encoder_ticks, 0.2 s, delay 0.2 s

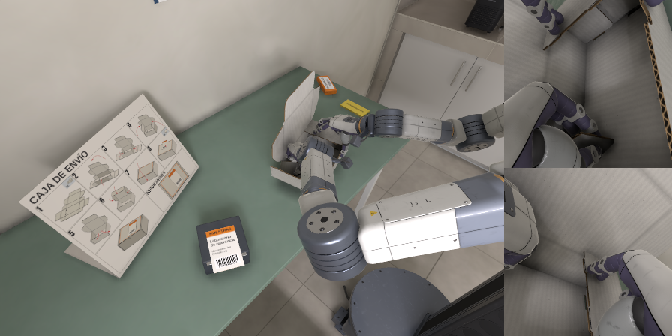R joints 26 4 -55 98 -18 -83 57, 534 35 88, 23 -1 -97, 97 -4 23, 96, tips 15 -12 122, 23 107 124, 6 108 125, -10 40 66, -21 39 59. L joints 55 47 -85 96 42 -36 12, 559 165 31, 19 13 -97, -65 76 -3, 0, tips 14 -37 123, 22 -50 124, 5 -48 122, -10 -44 55, -22 -42 50. Torso joints 813. Base. Camera 185 711 764, 49 -45 -75, -68 -73 0
2345,2095,1426,3167,1838,1106,2699,96,15,-12,122,23,107,124,6,108,125,-10,40,66,-21,39,59,2671,2583,1085,3146,2526,1641,2187,0,14,-37,123,22,-50,124,5,-48,122,-10,-44,55,-22,-42,50,813,0,0,2048

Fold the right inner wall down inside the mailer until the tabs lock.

2407,2033,1463,3032,1965,1015,2623,96,19,-8,123,23,107,124,6,105,125,-10,40,66,-21,39,59,2658,2570,1068,3101,2544,1667,2168,0,19,-71,106,19,-36,117,5,-33,114,-10,-44,55,-22,-42,51,811,0,0,2048
